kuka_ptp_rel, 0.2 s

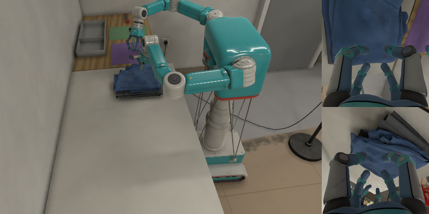R joints 84 65 -69 93 -75 65 61, 551 -211 176, 21 42 -88, -95 31 -8, 41, tips 0 -30 123, 25 0 123, 0 24 123, -25 0 122. L joints 85 28 -58 90 -99 77 48, 490 -40 167, 16 -41 -90, 84 -42 34, 41, tips 0 31 123, 25 0 123, 0 -24 123, -25 0 123. Torso joints 362. Base. Camera 477 1123 946, -5 -72 -69, -100 7 0

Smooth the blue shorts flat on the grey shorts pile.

R: PTP_REL {A1 -0.71, A2 0.12, A3 0.17, A4 0.09, A5 1.17, A6 -0.77, A7 2.85}
R: GRIP(30.5)
R: SET_thumb({thumb_x 0.0, thumb_y 4.1, thumb_z -0.2})
R: SET_ring({ring_x -1.3, ring_y 0.0, ring_z 0.8})
L: PTP_REL {A1 -0.71, A2 -1.50, A3 0.36, A4 -1.84, A5 1.60, A6 -0.93, A7 -4.30}
L: GRIP(30.3)
L: SET_thumb({thumb_x 0.0, thumb_y -4.6, thumb_z -0.2})
L: SET_middle({middle_x 0.0, middle_y -1.1, middle_z 0.8})
